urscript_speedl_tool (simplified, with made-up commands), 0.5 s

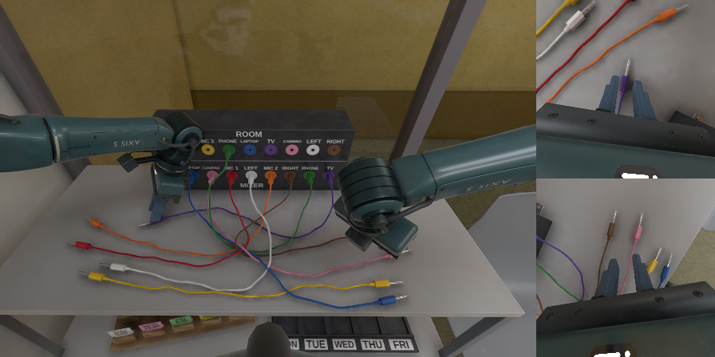R 194 389 282, 37 87 32, 65 0 -76, 23. L -257 444 394, -44 88 -20, -40 1 92, 23. Base. Head 0 41. Camera 1281, 0 66 75, 100 0 0

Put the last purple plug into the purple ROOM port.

right: speedl(in_tool([-0.071, 0.105, 0.017, -0.35, 0.00, 0.61]), a=5)
right: rq_move(203)
left: speedl(in_tool([0.000, 0.000, 0.000, 0.00, 0.00, 0.00]), a=5)
left: rq_move(203)
set_base([0.000, 0.000, 0.000])
set_head([0.00, 0.00])
